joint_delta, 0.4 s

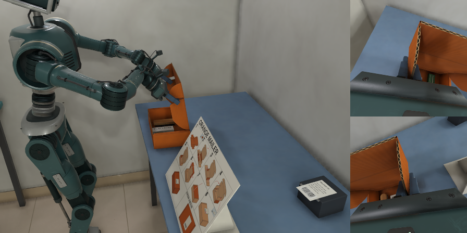R joints 74 33 -90 106 27 -78 87, 571 -116 1016, 74 -6 -67, -10 -99 -2, 7. L joints 61 35 -73 106 22 -79 73, 576 133 1014, 74 5 -68, 7 -100 1, 7. Torso joints 482. Base. Camera 356 -1434 1649, 14 87 -47, 99 -17 -2

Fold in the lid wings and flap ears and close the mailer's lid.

R438487425563262413668501 L417510441575243473653499 B500500500
